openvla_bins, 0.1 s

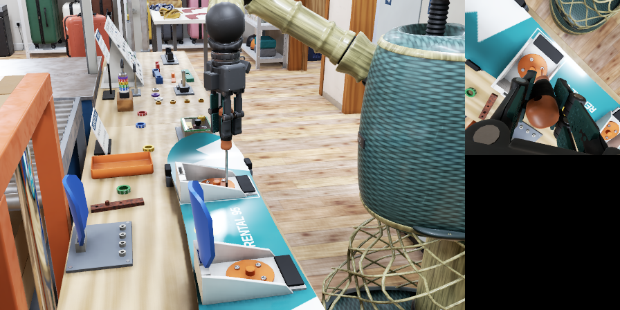R -15 -68 1139, 0 92 39, 58 32 -75, 30. Base. Camera 600, 0 -92 -39

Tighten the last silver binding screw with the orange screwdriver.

128 128 128 128 165 144 49 128 128 128
